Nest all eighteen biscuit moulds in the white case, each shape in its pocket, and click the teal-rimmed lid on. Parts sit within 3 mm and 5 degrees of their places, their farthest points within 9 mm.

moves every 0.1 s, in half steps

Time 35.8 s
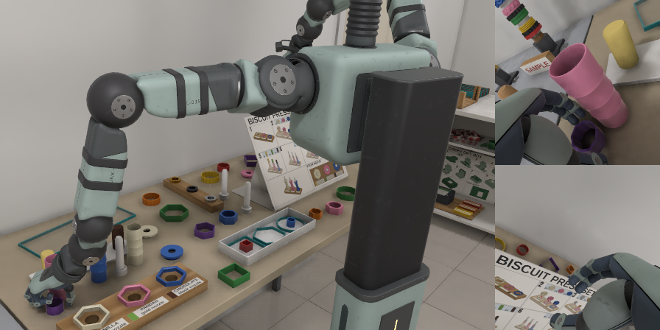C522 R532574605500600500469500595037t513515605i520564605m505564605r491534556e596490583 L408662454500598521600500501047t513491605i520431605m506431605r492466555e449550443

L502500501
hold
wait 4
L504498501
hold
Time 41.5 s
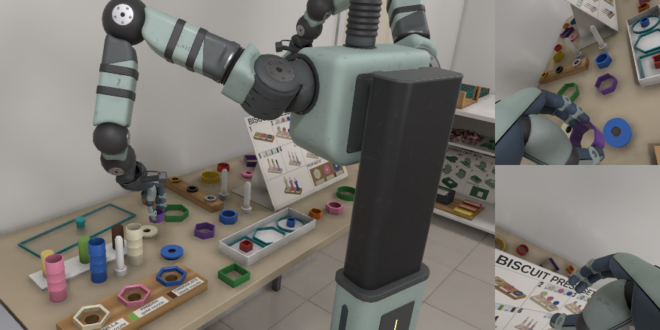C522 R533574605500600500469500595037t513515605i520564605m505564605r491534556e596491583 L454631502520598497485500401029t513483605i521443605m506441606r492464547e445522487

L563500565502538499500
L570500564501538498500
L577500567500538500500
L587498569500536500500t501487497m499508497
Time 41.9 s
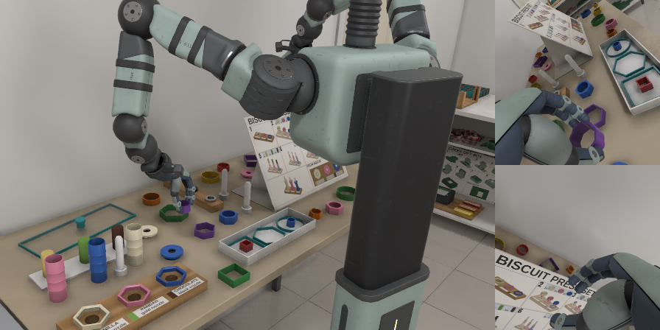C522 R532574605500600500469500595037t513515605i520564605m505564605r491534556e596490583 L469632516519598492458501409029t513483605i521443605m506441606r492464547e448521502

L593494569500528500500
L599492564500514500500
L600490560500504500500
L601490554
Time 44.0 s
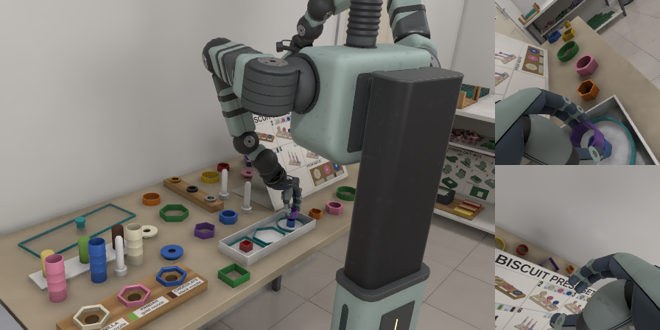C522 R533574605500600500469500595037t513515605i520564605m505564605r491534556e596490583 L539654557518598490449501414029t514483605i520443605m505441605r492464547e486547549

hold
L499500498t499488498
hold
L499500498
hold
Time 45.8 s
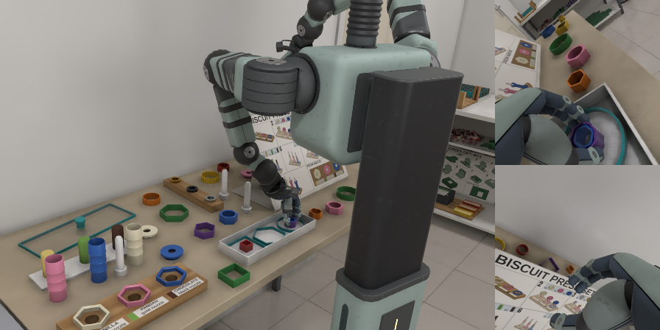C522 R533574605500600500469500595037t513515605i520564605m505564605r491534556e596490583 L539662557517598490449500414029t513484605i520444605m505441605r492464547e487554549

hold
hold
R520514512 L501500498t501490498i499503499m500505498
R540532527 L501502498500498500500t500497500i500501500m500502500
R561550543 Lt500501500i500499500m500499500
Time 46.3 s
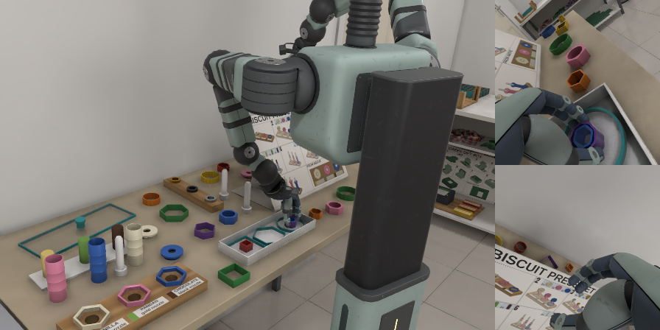C522 R537577608500600500469500595037t513515605i520564605m505564605r491534556e599492586 L539662557517598490449500414030t513484605i520443605m505441605r492464547e487554549

R572558555
R579562559 Lt500501500i500499500m500499500
R580562557 Li500499500m500499500
R578562556502502501500e583568539 Lt500503500i500497500m500497500
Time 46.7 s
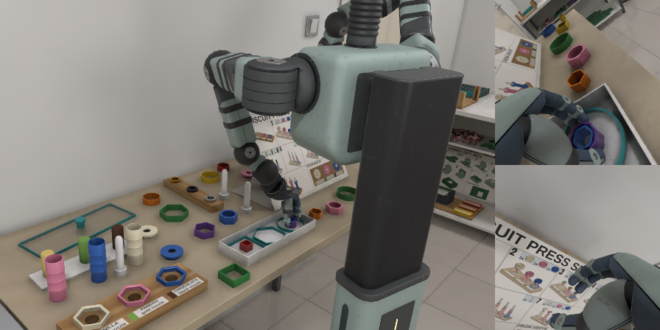C522 R553590620500600499469501595037t513515605i520564605m505564605r491534556e613502595 L540662557517598490449500414033t513486605i520442605m505439605r492464547e487554549

R576562556 L499496498t500506500i500491500m500494500r500501502
R578562556 L499490498t500508500i500488500m500491500r500501504
R578562556 L499480498500502500500t500508500i500488500m500490500r500501504
R577562558500496500500 L499468496t500505500r500501505
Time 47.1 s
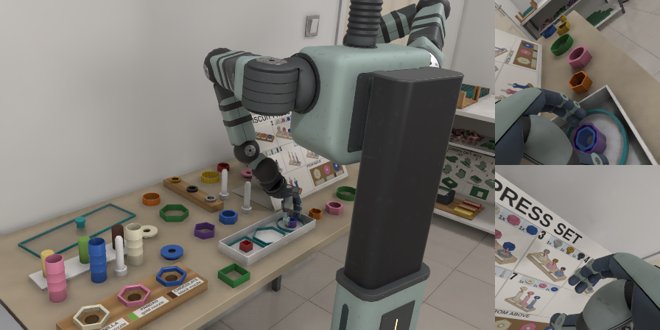C522 R569604632500600500469500595037t513515605i520564605m505564605r491534556e632517599 L539660557517598490449500414050t513493605i520430605m505431605r492465550e487552549

R578560556502494501500 L497458497r500501504
R580560555502492501500 L472458503501496502500r500501504
R581560551502490501500 L447460506503490505500r500500502
R583560547502488499500 L423458508504484507500
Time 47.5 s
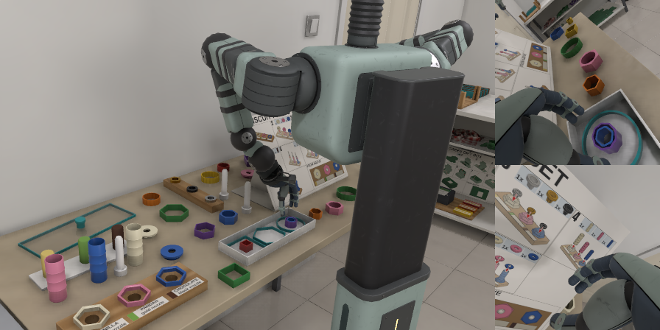C522 R586618644499600499465500594037t513515605i520564605m505564605r491534556e649534594 L534652558516598491452500413056t513496605i520427605m505427605r492466555e484543548

R586558542502488499500 L410454511504480509500t500499500
R592558535502486499500 L406452512506476510500
R598556529502486501500 L406454512505472512500
R601554517502486501500 L406460512505472514500
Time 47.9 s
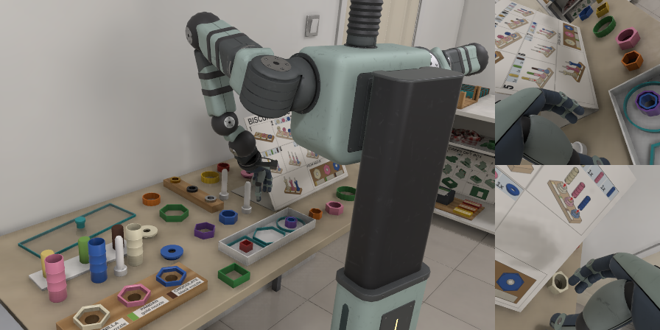C522 R605631653500600500456500590037t513515605i520564605m505564605r491534556e659548586 L515642561510599497467500406056t513495605i520427605m505427605r492466555e476530541

R604550507502486499500e533568453 L403468513503474513500
R605550495501488498500 L410492513501478511500
R605548489501488498500 L420514512502482509500
R594550488500490500500 L448532507502488507500
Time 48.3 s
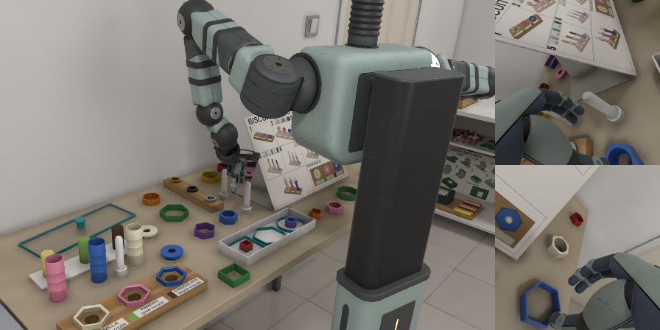C522 R627642653500600500448500585037t513515605i520564605m505564605r491534556e665560577 L496640564502600499483499401056t513495605i520427605m505427605r492466555e471525536

R582552489501492498500 L477534502501492504500
R556550490501494498500e495512505 L494524498
R533540494e492518506
R512520495e495512505
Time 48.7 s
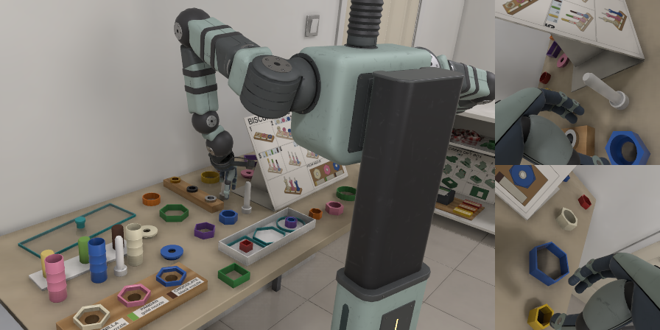C522 R639653652500600499444500583037t513515605i520564605m505564605r491534556e664563577 L493645565500600499487499401056t513495605i520427605m505427605r492466555e470530537

hold
R499496496
hold
hold
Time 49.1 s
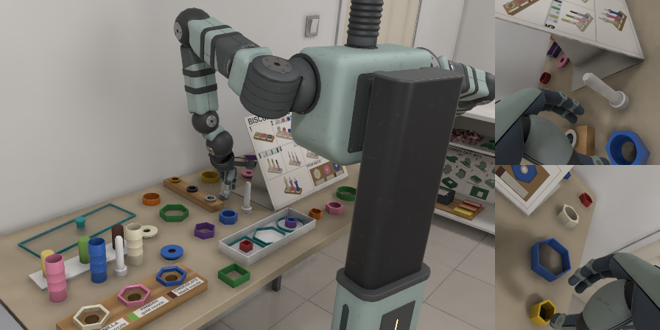C522 R640654652500600500444500583037t513515605i520564605m505564605r491534556e664563577 L493645565500600499487499401056t513495605i520427605m505427605r492466555e470530537

R499498496
hold
R500502492i500499500m500499500
R506510487502498501500
R509518484
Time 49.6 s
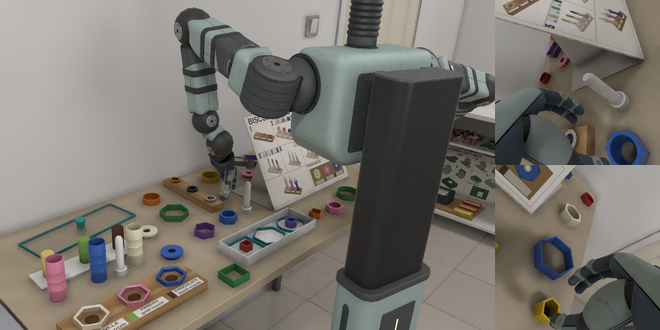C522 R640655651500600500444500583036t513515605i520564605m505564605r491534556e664564576 L493645565500600499487499401056t513495605i520427605m505427605r492466555e470530537

R508522486
R504524493
R501528496 L499500498
R499524498
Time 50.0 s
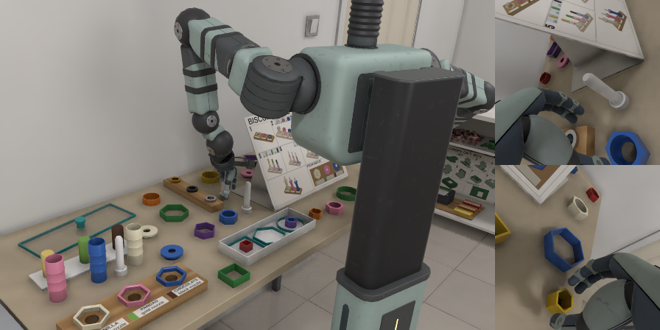C522 R641662650500600500443500582036t513515605i520563605m505563605r491534556e663569575 L493645565500600499487499401056t513495605i520427605m505427605r492466555e470530537

R499518496
R499510496
hold
hold
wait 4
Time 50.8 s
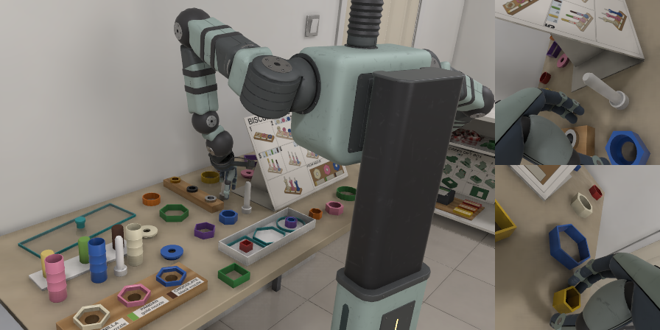C522 R641664650500600500443500582036t513515605i520563605m505563605r491534556e662572575 L493645565500600499487499401056t513495605i520427605m505427605r492466555e470530537

R499494496
hold
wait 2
Rt500502500i500498500m500498500
Rt500506500i500495500m500495500
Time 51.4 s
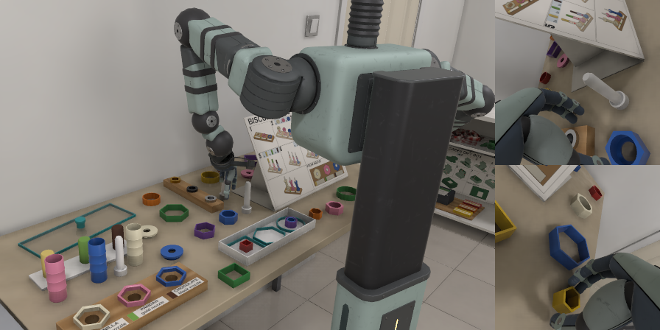C522 R641664649500600500443500582036t513515605i520563605m505563605r491534556e663572575 L493645565500600499487499401056t513495605i520427605m505427605r492466555e470530537

Rm500495500
Rt500505500i500495500m500495500
Rt500505500i500495500m500495500
Rt500505500i500495500m500495500
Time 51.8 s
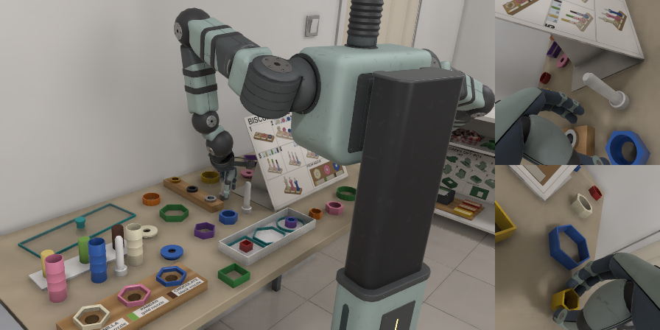C522 R641664649500600500443500582024t513521605i520557605m505557605r491534556e663572575 L493645565500600499487499401056t513495605i520427605m505427605r492466555e470530537

Rt500500499m500495500
Rt500504499i500498499m500499499
Rt501510497i500497498m500498498r500500498
Rt501515497i500496499m500497498
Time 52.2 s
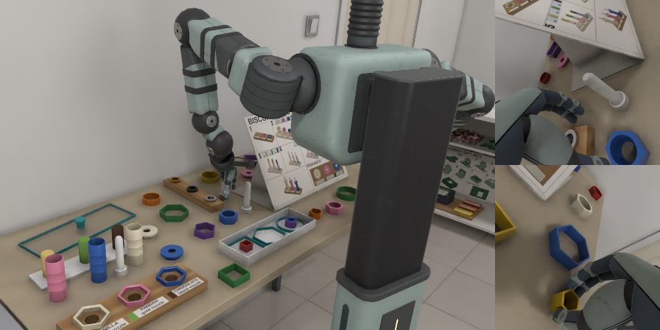C522 R641664649500600500443500582023t513520605i520555605m505555605r491534556e663572575 L493645565500600499487499401056t513495605i520427605m505427605r492466555e470530537

Rt501513497m500496498r500500497
R499498498t501511497i499494499m500495498
Rt500506499i499495499m500496499r500500498
Rr500500498
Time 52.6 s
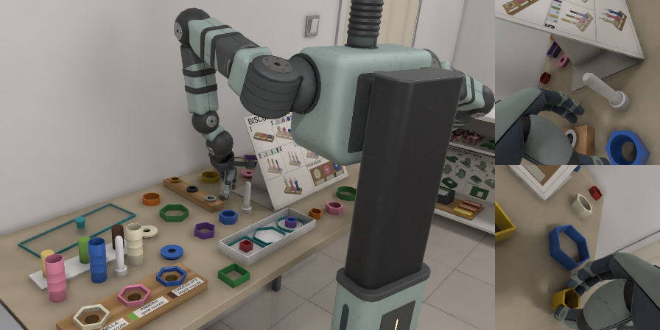C522 R641664650500600500443500582021t513523604i520556606m506556605r491534552e663572575 L493645565500600499487499401056t513495605i520427605m505427605r492466555e470530537

Rr500500498
R501496496t501508498i499496499r500500498 L494498498t500502500i499497500m500497500
R501490496 L472500503502492501500t500505500i499494500m500494500
R499480498r500501498 L448500507502486501500
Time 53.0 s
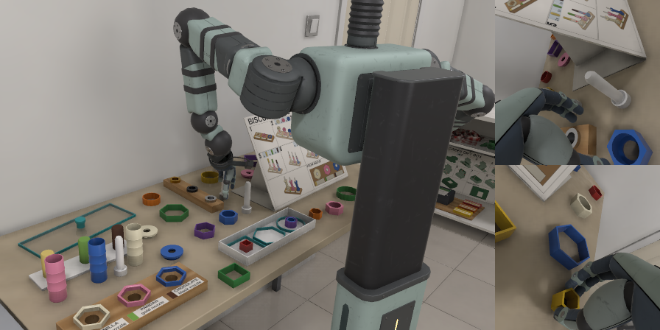C522 R641663649500600500443500582021t513522605i520556606m506556605r491534550e663571575 L491645565500600500489500401060t513497605i520424605m505424605r492466555e469530537

R499466498 L443502505502486501500i500497500
R493456494500498500500 L451500505500488500500
R468456487500490500500 L470500502
R439460479500482500500r500501499e505464505
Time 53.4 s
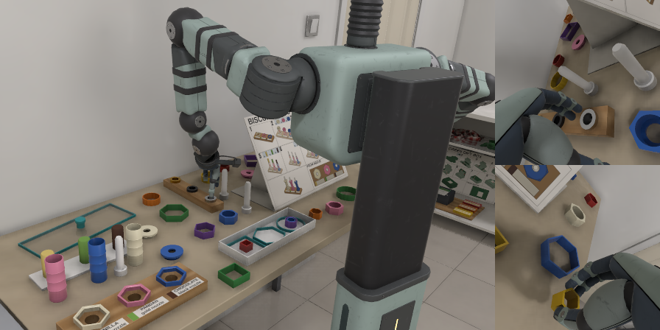C522 R639656649500600500441500581021t513522605i520556606m506556605r491535549e665563577 L481645566500600500497500400066t513500605i520421605m505421605r492466555e466529534

R419460472500472500500
R409458467499466502500
R409458467499462502500
R415460471502462501500
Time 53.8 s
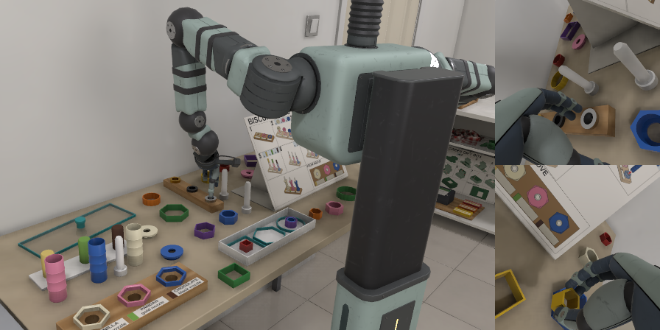C522 R623649644499600500427500568021t513522605i520556606m506556605r491536548e665558577 L481645567500600500497500400066t513500605i520421605m505421605r492466555e466529534

R422462473502460501500
R427466472499460502500
R430466475498460501500
R432468475500462500500
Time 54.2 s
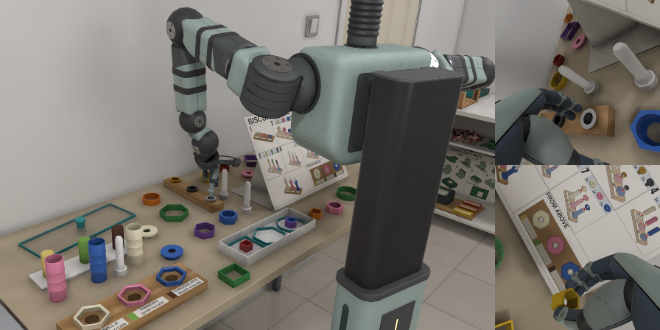C522 R605641638499600500409499541021t513522604i520556606m506556605r491536548e661553583 L481645567500600500497500400066t513500605i520421605m505421605r492466555e466529534

R432468475500462500500
R435470474500460500500
R436470476499460502500
R436470476499462502500
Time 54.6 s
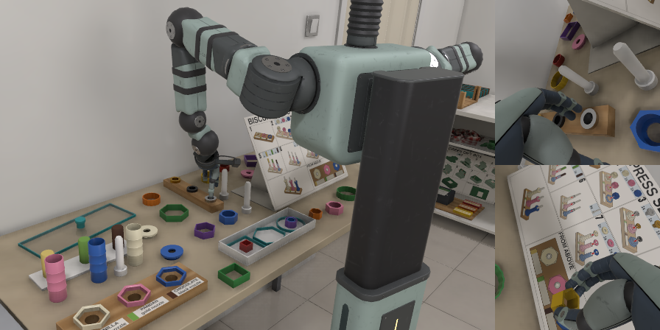C522 R591635634499600500401499514021t513522604i520556606m506556605r491536548e654545591 L481645567500600500497500400066t513500605i520421605m505421605r492466555e466529534

R435468478500462500500
R436470476500460500500
R434470476500460500500
R434470476499462502500
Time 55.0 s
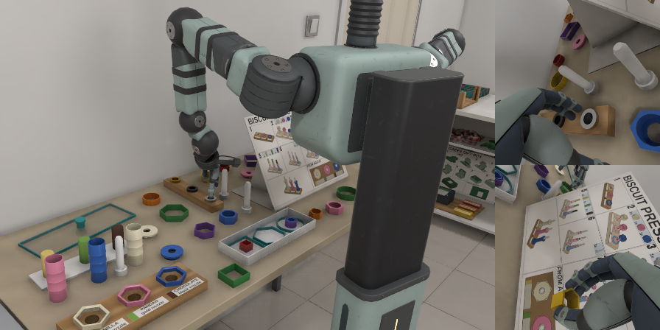C522 R578629630499600499401498485021t513522604i520556606m506556605r491536548e643537599 L481645567500600500497500400066t513500605i520421605m505421605r492466555e466529534

R434468476499462502500
R432468475500462500500
R428468474500460500500
R425468471500460500500
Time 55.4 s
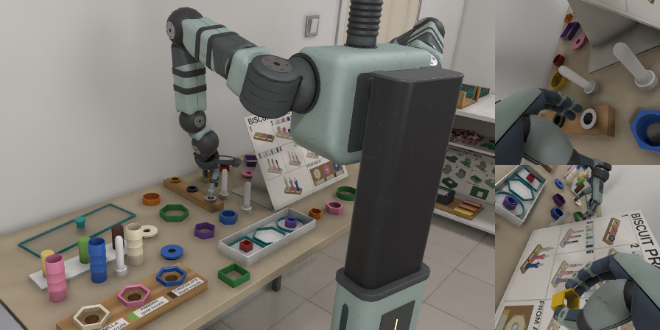C522 R563622625499600498409498458021t513522604i520556606m506556605r491536548e629531605 L481645567500600500497500400066t513500605i520421605m505421605r492466555e466529534

R425470465500462500500
R421472456500462500500
R418478443500462500500
R417484430500464500500
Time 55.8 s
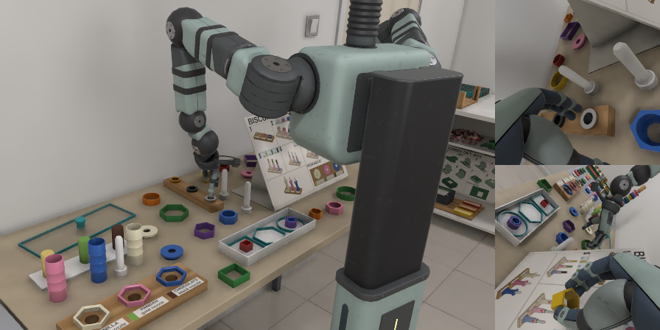C522 R547617617499600498425498434021t513522604i520556606m506556605r491536548e612526608 L481645567500600500497500400066t513500605i520421605m505421605r492466555e466529534

R425496416498474499500e434504507
R436506406498484501500
R450518401499492502500
R461528398
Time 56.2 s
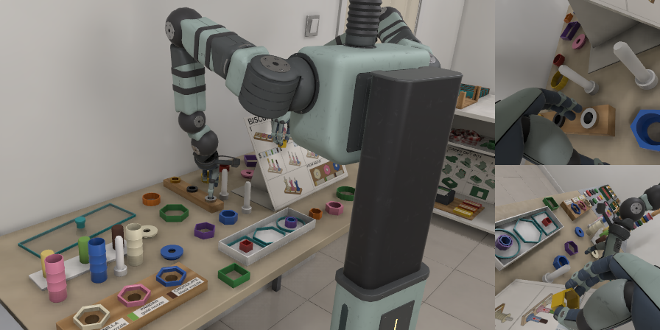C522 R533618598500600497435497424021t513522604i520556606m506556605r491536548e601527609 L481645567500600500497500400066t513500605i520421605m505421605r492466555e466529534

R472536395
R481540395
R487544397
R487546397
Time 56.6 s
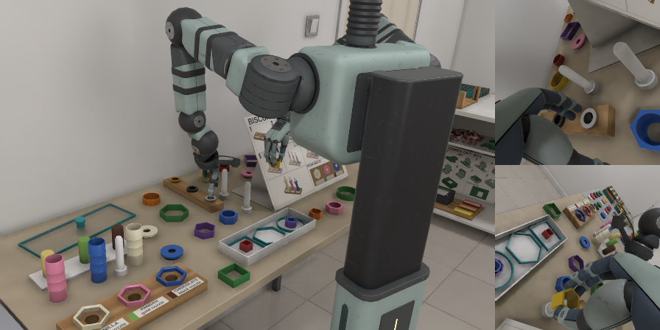C522 R528627577500600497435498424021t513522604i520556606m506556605r491536548e592532610 L481645566500600500497500400066t513500605i520421605m505421605r492466555e466529534

R487546397e448544500
R488548397e441556494
R488550397
R489554402
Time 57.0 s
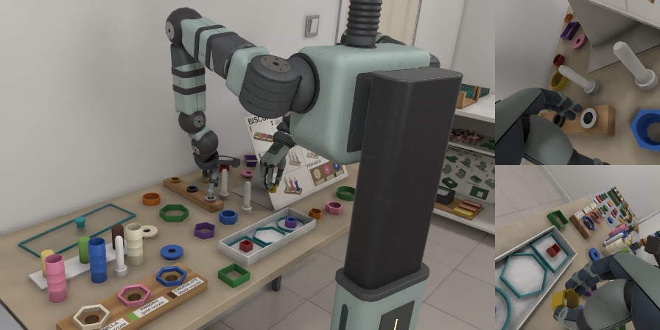C522 R525637556500600497435498424021t513522604i520556606m506556605r491536548e580542608 L481645566500600500497500400066t513500605i520421605m505421605r492466555e466529534

R491556411
R492558423
R493552448
R497542472
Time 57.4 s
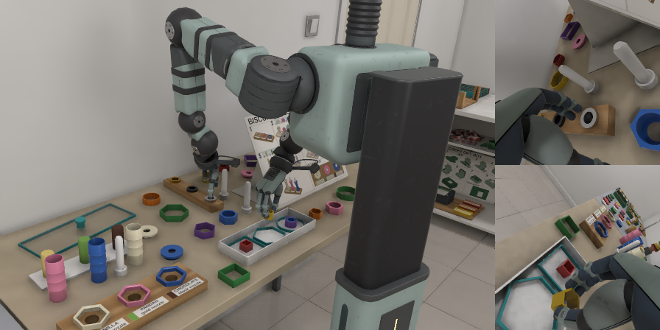C522 R523648541499600497435498424021t513522604i520556606m506556605r491536548e568555604 L480645566500600500497500400066t513500605i520421605m505421605r492466555e466529534

R501524488
hold
hold
R502498501
hold
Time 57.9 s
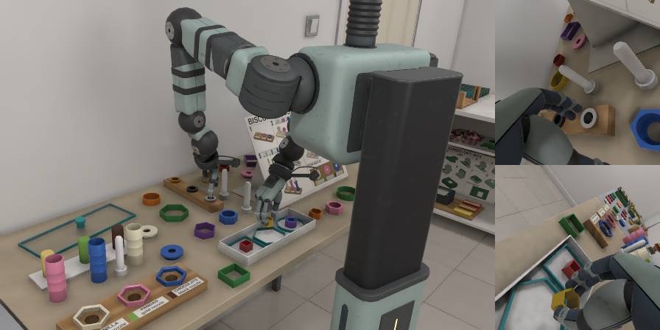C522 R523652538499600497435498424021t513522604i520556606m506556605r491536548e567558603 L480645566500600500497500400066t513500605i520421605m505421605r492466555e466529534

hold
R504500501
L502500499
R504500501
hold
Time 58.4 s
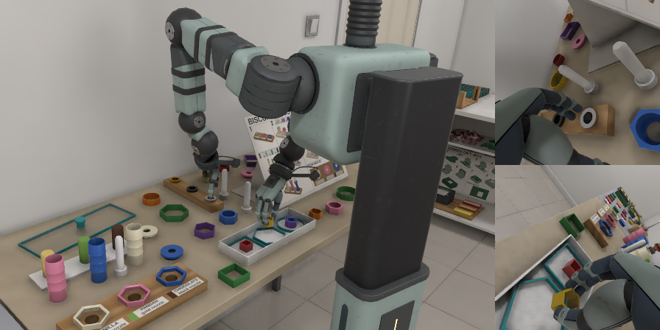C522 R523652539499600497435498424021t513522604i520556606m506556605r491536548e568558603 L481645566500600500497500400066t513500605i520421605m505421605r492466555e466529534

L502498499
hold
R504502499
R510510501501500498500
R510516503
R506520502
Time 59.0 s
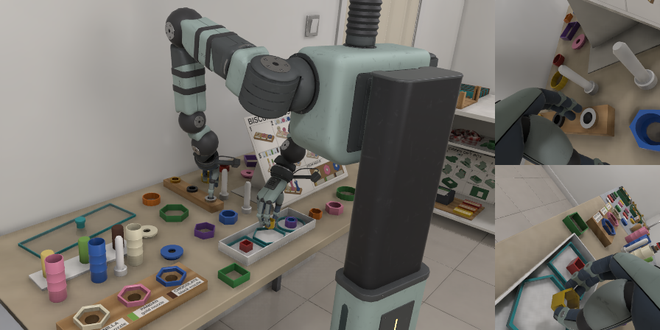C522 R524654539500600498435498424021t513522604i520556606m506556605r491536548e568559603 L481645566500600500497500400066t513500605i520421605m505421605r492466555e466529534

R504522499
R502522499e503524497
R501522498
R501520498
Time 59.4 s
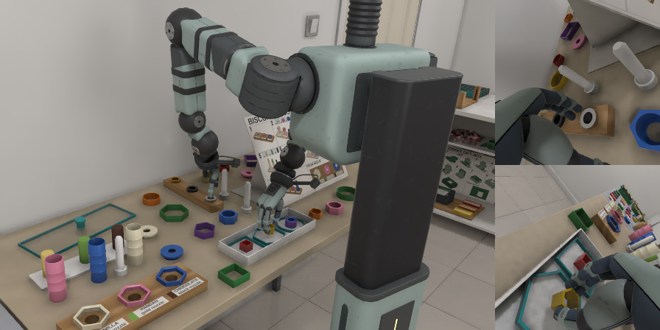C522 R524659539500600497435498424021t513522604i520556606m506556605r491536548e568563602 L481645566500600500497500400066t513500605i520421605m505421605r492466555e466529534

R502516499
R502510499
hold
hold
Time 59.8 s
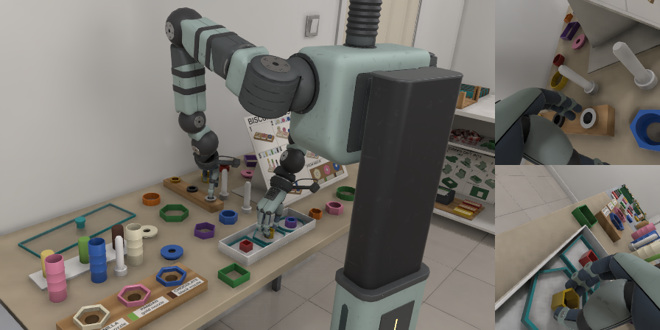C522 R525662539500600498435498424021t513522604i520556606m506556605r491536548e568565602 L481645566500600500497500400066t513500605i520421605m505421605r492466555e466529534

R500500500
hold
hold
R502500499t500504499i500498499m500498499
R502502499t499500500i500499500m500499500
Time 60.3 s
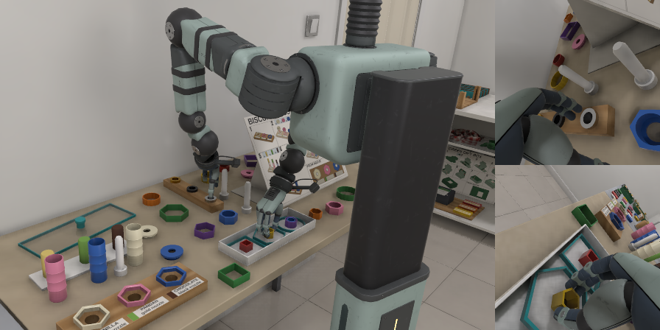C522 R524662539500600498435498424022t513522605i520556605m506556605r491536548e568565602 L481645566500600500497500400066t513500605i520421605m505421605r492466555e466529534

Rt500499500i500501500m500501500
hold
Rt500499500i500502500m500502500
hold
Rt500495500i500505500m500505500
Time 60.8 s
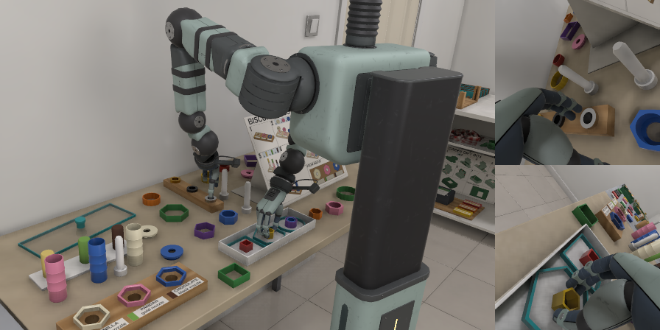C522 R524662539500600498435498424026t513520605i520558606m506558605r491536548e568565602 L481645566500600500497500400066t513500605i520421605m505421605r492466555e466529534

R502498499t500492500i500508500m500508500r500499504
R502490499t500490500i500510500m500510500
R502478499r500499505
R501466498r500499504
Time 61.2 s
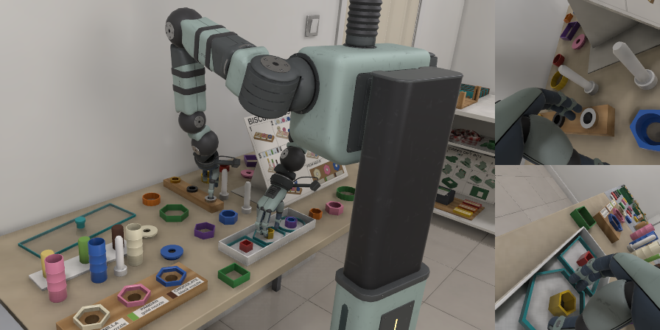C522 R525659539500600498435498424045t513511605i520568606m506568605r491535552e568564602 L481645566500600500497500400066t513500605i520421605m505421605r492466555e466529534

R504458501r500499503
R519462515500504500500r500499502
R537470533502508501500
R554482552502514501500r500500501e572480532
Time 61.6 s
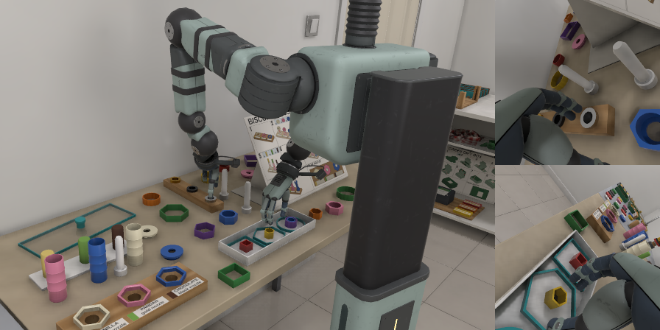C522 R529652544500600498432499426047t513510605i520569606m506569605r491534555e573557605 L480645566500600500497500400066t513500605i520421605m505421605r492466555e466529534

R566492563502518501500e591486533
R573500567500522500500e602492528
R575502568502524501500e606490521
R573506567502524501500e606492512
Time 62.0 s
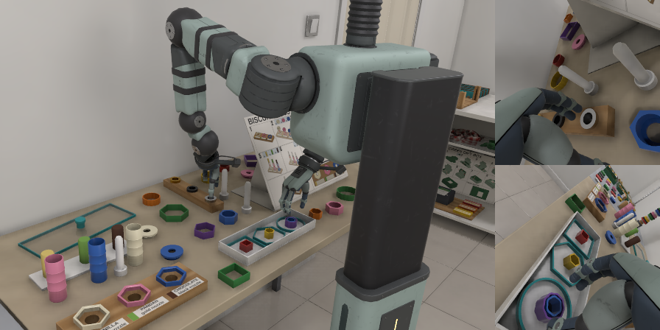C522 R544652558499600499421499439047t513509605i520569606m506569605r491534555e594554611 L481645567500600500497500400066t513500605i520421605m505421605r492466555e466529534

R571508567502522499500
R564508561502520499500
R556504554502516501500
R545504541500510500500
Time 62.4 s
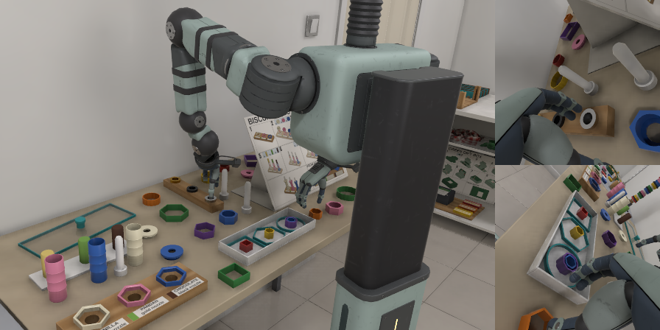C522 R557653571499600500414499450047t513509605i520569606m506569605r491534555e613552612 L481645566500600500497500400066t513500605i520421605m505421605r492466555e466529534

R530504529500506500500
R515502512
R505500503
hold
hold
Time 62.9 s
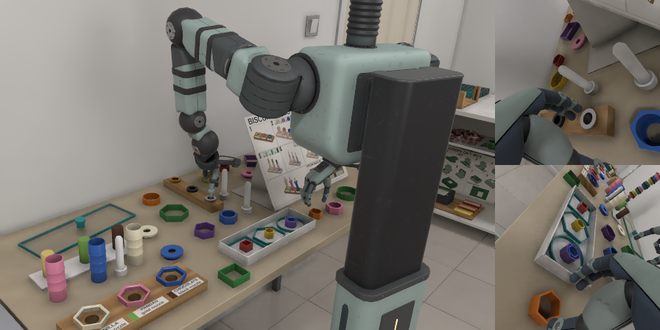C522 R560654574500600500413500451047t513509605i520569606m506569605r491534555e618551611 L481645566500600500497500400066t513500605i520421605m505421605r492466555e466529534

hold
hold
R499498496
hold
R499500498
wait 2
